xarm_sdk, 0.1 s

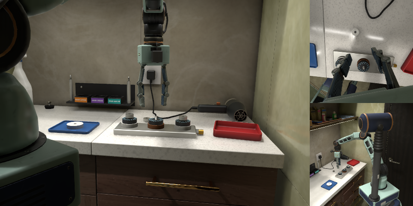R 592 141 955, 1 -1 -100, 79 -61 1, 64. Base. Camera -93 -360 1107, 80 57 -19, 59 -81 2
arm.set_servo_cartesian([591.8, 141.2, 955.0, 179.4, 0.1, 52.5])
arm.set_gripper_position(394)
base.move(0.0, 0.0, 0.0)

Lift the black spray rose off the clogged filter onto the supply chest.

arm.set_servo_cartesian([580.4, 129.6, 954.9, 179.4, 0.2, 42.9])
